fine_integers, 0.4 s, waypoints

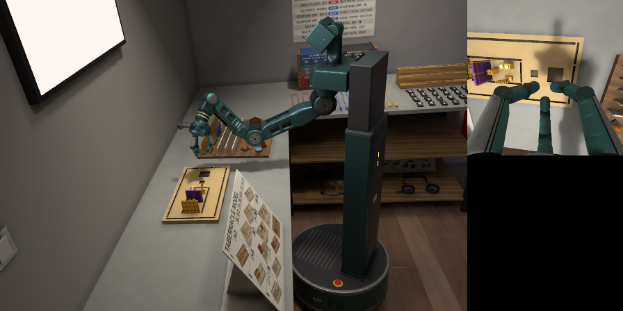R 521 373 156, 10 15 -98, 3 -99 -15, 22, tips 0 -20 153, 16 9 152, -17 10 153. Base. Camera -585 1521 992, 54 -69 -48, -82 -57 -11
52064,37264,15559,-29862,-351,-1493,2245,0,-1989,15278,1641,947,15222,-1709,987,15275,0,0,0

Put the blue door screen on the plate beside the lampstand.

59111,23751,15799,-29626,5281,-1279,2247,0,-2060,15268,1605,938,15191,-1722,948,15279,0,0,0
